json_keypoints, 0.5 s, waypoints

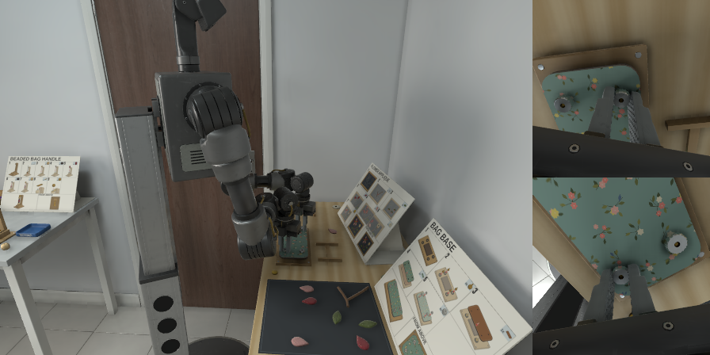R 340 -24 44, -1 0 -100, 71 -71 0, 18. L 471 103 43, 0 0 -100, 71 -71 0, 18. Base. Camera -65 -976 714, 31 89 -34, 94 -34 -2
{"right": {"points": [340.7, -23.7, 163.7, 326.4, -10.5, 43.8, 353.1, -37.3, 43.6]}, "left": {"points": [471.1, 103.3, 163.4, 484.4, 89.7, 43.5, 457.8, 116.3, 43.4]}, "base": [0.0, 0.0, 0.000]}

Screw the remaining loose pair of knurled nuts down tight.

{"right": {"points": [341.1, -23.6, 163.6, 336.6, -14.5, 43.6, 344.9, -32.6, 43.5]}, "left": {"points": [471.4, 103.3, 163.4, 475.5, 94.0, 43.4, 467.1, 112.1, 43.4]}, "base": [0.1, 0.0, 0.000]}
